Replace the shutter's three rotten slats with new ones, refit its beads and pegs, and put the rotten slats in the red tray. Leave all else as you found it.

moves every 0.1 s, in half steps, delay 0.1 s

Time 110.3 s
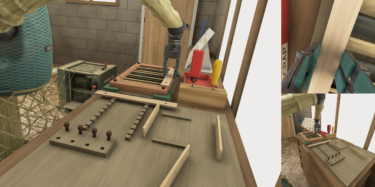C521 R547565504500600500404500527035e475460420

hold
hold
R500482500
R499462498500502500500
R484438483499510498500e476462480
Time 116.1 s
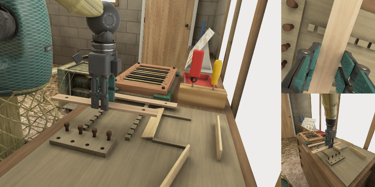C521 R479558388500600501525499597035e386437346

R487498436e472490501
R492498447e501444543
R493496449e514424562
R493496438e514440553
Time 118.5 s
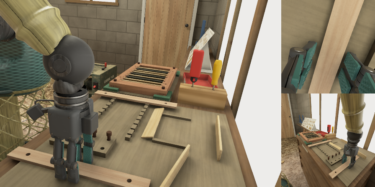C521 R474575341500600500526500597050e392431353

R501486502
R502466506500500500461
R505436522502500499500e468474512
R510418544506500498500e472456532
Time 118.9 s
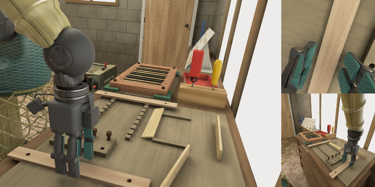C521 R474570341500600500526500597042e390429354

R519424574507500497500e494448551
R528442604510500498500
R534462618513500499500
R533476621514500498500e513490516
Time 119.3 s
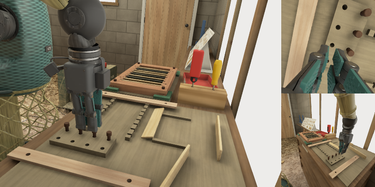C521 R479555359502600506526494596011e387420362

R533488621515500495500e518498507
R535494625517500495500e524502505
R535496626517500495500e529508502
R535500625517502495500e533512501
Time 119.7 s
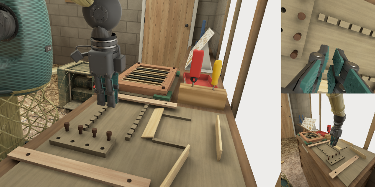C521 R486553385505599516525483595011e392417366

R535502625517502495500e537514499
R533502625520500496500e541518500
R535500626520500496500e546520500
R535500626519500494500
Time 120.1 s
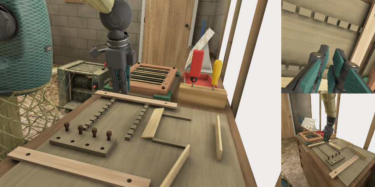C521 R493553412507596528525471592011e401419368

R535500625519500494500
R535500625521500493500
R535500625521502493500
R534502623519502494500
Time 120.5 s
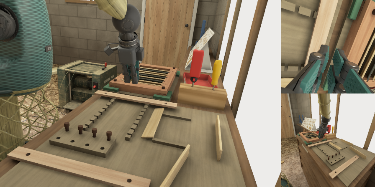C521 R500553440511591540524458588011e412422371

R535500625519500494500e563534510
R535500626519500494500e566538511
R536500622520500496500
R536500622517500495500
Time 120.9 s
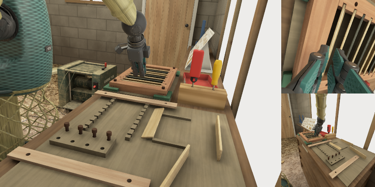C521 R508553466514585551522447582011e426428376

R535502625517502495500
R535502626517502495500
R536504624517500495500
R536508622515500495500
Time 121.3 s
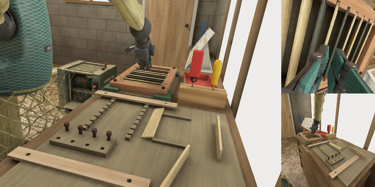C521 R515554493516578561521437575011e441434386

R534514618514502496500
R531520611511502495500
R527528591507500497500
R521532567506500498500
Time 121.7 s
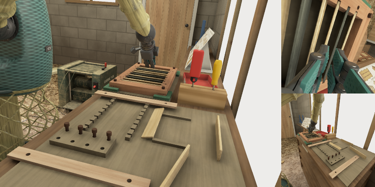C521 R521557518518572566519431570011e456441399

R512522536
R505508511
R500500500
hold
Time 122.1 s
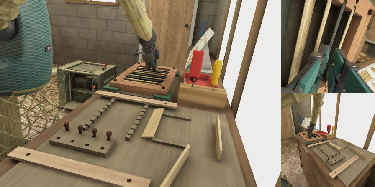C521 R523561525519571568519430569011e462446405

hold
hold
R502510510
R507520521
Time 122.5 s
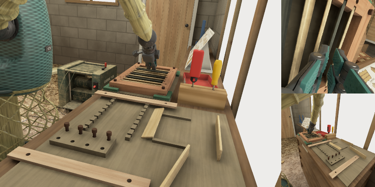C521 R524561525519571568519430568011e463447405

R509526526
R507524525
R504520520
R504514514
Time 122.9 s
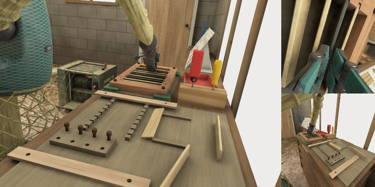C521 R525567530519571568519430569011e467450409

R503514512
R503514512
R501510508
hold
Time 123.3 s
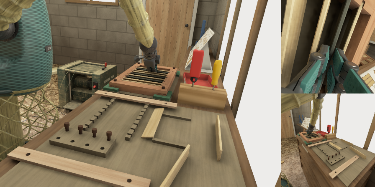C521 R526569533519571568519430569010e469452412

R500502500
R500502500500500500490
hold
R500500500
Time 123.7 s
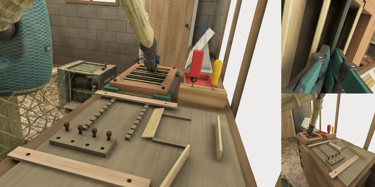C521 R526570533518571568519430569006e469453413

hold
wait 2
R495482483
R490466467
R489456459
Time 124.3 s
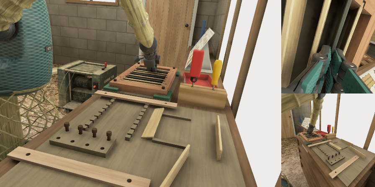C521 R525569532519571568519430568005e468452411

R490454463498498496500
R495434474488490483500
R499412483475480467500
R502404488462470453500
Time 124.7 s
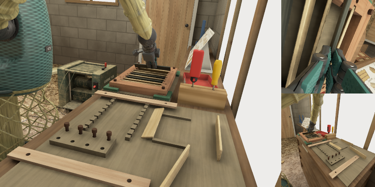C521 R524557524521572567513431571005e460442406

R508408488453462446500
R517416484448458446500e411386606
R527424482445458450500e418408608
R542440482441456454500e434432609
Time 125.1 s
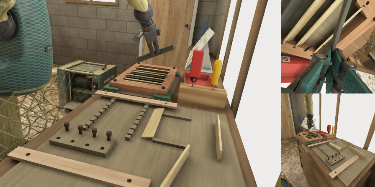C521 R526538520534580550470459586005e442416424

R556458482438456457500e455456611
R567486484438454462500e479478618
R573510483435454465500e497496628
R576528484431454471500e510514633
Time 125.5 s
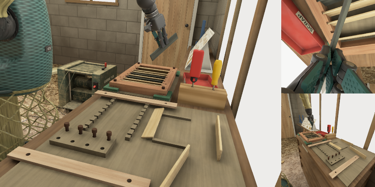C521 R537529516547584527436511576005e433406445

R579536485431454476500e517530634
R587542484428456481500e531544626
R595546483432460484500e550560594
R604552483454472489500e572572541
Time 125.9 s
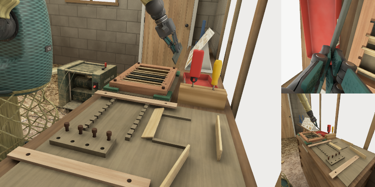C521 R554535512557582502422553533005e438412470

R609556481478486494500e584580503
R609560481e587586488
R604566483e584590487
R592578486499500498500e575592496
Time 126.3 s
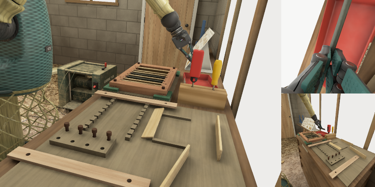C521 R577547508560579492421561510005e455429472

R573588488e561590506
R545586493e545574518
R521574498e527554523
R507542501
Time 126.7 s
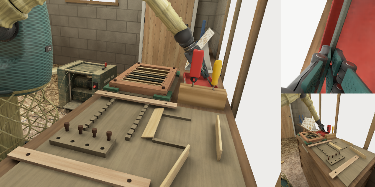C521 R593564506560579492421561510005e469448471

R501516502
hold
hold
R501510502
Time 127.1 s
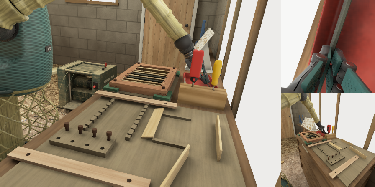C521 R594570505561579492422562510005e471451473

R501518502
R498514501
R498502501500500500514
hold
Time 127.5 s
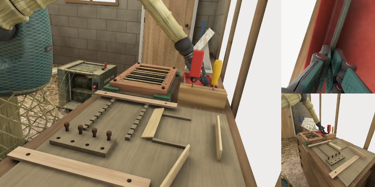C521 R594572506561579492422561510005e471453474

hold
hold
hold
hold
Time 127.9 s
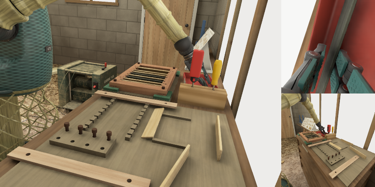C521 R594572506561579492422561510020e471453474

R487480501
R473460503500500500533
R448436510501500502500
R426428510501500506500
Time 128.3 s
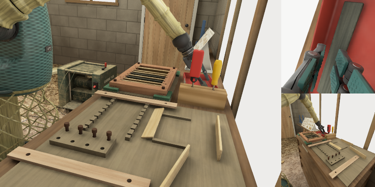C521 R590566506561579492422561510028e468448475

R406434491503502512500
R396446467505502515500e448416431
R394466442504502518500e455426413
R397484425504504520500e461442401
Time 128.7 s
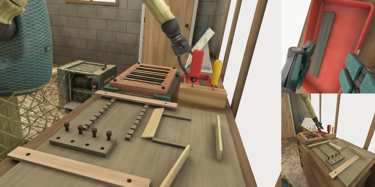C521 R570553502555584493417555512053e456430468

R403498413504504520500e469458389
R409506407505504522500e474472380
R416510397505504522500e479482372
R422514392504504524500e480494365
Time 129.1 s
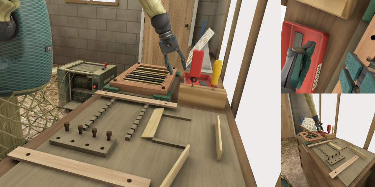C521 R549553483542591494411542516053e448419447

R432514388504504524500e480504363
R439514385503504523500e477514362
R446512380503504523500
R451512377503504523500
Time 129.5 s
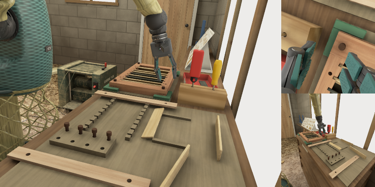C521 R535555459527596496406528520053e443419419

R459512376503504523500
R466512373502504521500
R472514370502504521500e468542392
R476516371502504519500e470544400
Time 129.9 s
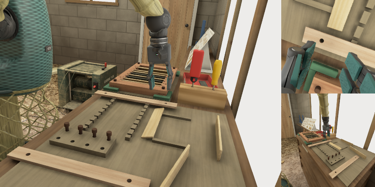C521 R527557432513599498403513523053e437424392

R478518374503504516500
R479520382501502513500
R482528403500502509500
R488532427499502507500
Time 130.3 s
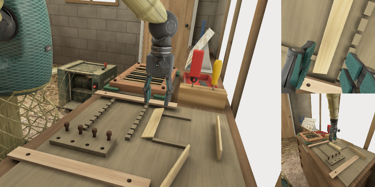C521 R522561406502600500403502525053e430433373

R493524459
hold
hold
R499498503
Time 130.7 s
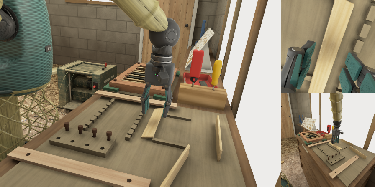C521 R521565399500600500403500526053e429437368

R500504500500500500495
R501524502e510512498
R500542504e520520500
R500538504e518516501
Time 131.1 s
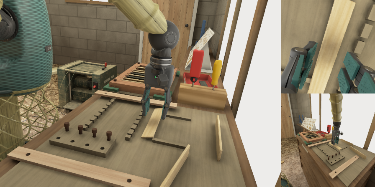C521 R521568399500600500403500526048e430438368

R501524502e512510502
R498516501e509508500
R498516501e509506500
R500510500e504504500
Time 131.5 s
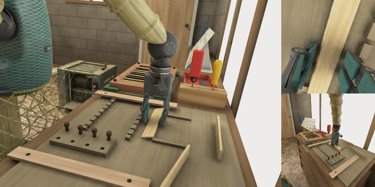C521 R521574399500600500403500526048e433441369

Re502502499
hold
hold
R501500502500500500480
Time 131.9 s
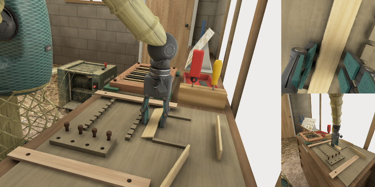C521 R521575399500600500403500526048e433441369

hold
hold
hold
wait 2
R498482501
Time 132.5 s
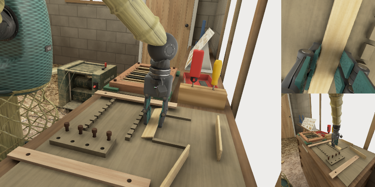C521 R521575399500600500403500526034e434441369

R500460504
R500436526500506500500
R502428554500514500500e486460528
R504438585502522499500
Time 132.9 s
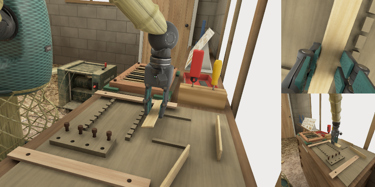C521 R521565403500600500404500529034e431437370

R505456607504530500500
R507474617504534500500
R507484621506536499500
R505490622506538499500e531476576
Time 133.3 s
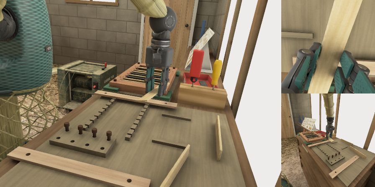C521 R523556429501600503415499553034e435426388

R505492622507542501500
R507494621509544500500
R505494622509544500500
R506494624508544503500
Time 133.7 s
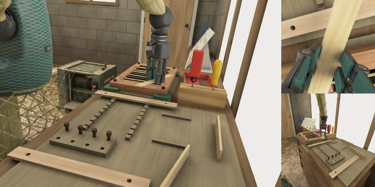C521 R524555452502600507433497574034e440422402

R506494624508546503500
R507496621508546503500
R507494621510546502500e516492587
R507492621510544502500e513496586
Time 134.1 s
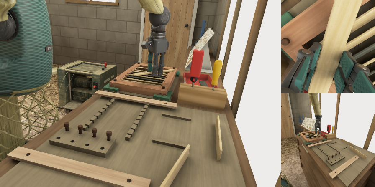C521 R525554478503599511463491592034e444418425

R507494621509544505500e510498589
R505494622509542505500
R505496622508540503500
R507500621508538503500
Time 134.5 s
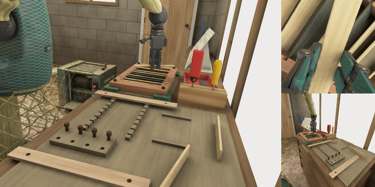C521 R526553505504599515495485599034e447417445

R508506619509534505500
R508518614508530503500
R508530603506526504500
R504542579503518503500
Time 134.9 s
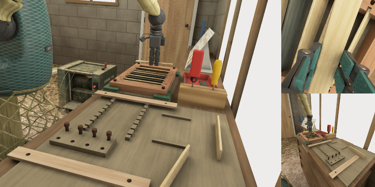C521 R527556530505598519520480596034e448420466

R504550549503508501500
R504534520
R502512504502502499500
hold
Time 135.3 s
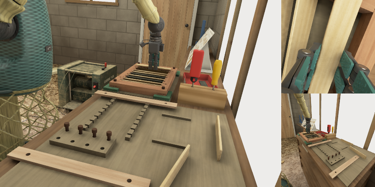C521 R528564540505598520526479594034e452427477

hold
R500508500
R500514500
R500510500
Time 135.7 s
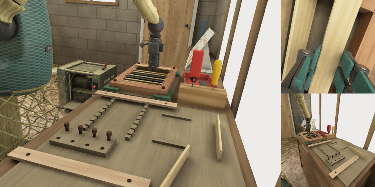C521 R528565540506598520527479594034e452427477

R500504500500500500512
hold
hold
hold
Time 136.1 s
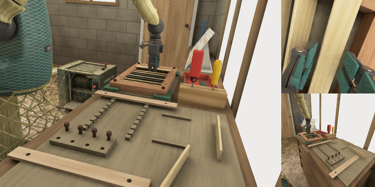C521 R528566539506598520527479594046e453428477

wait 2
R500480500
R499462498504500498480
R494454487521500493500e493472429
R493460475539500490500e504478374
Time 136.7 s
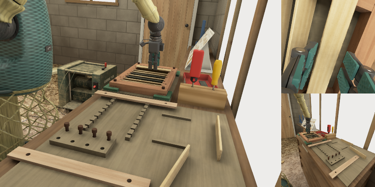C521 R528562539506598521526478594045e451426476

R494478466545500489500e519498348
R491494465541498489500e531522336
R492504471539500490500e538546331
R492512477539500490500e544574330
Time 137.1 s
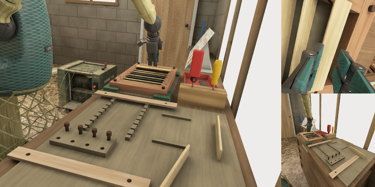C521 R526557533514585551522447582026e456427437

R496518480537500490500e543594337
R499512487524500494500e526570395
Re510530458
hold
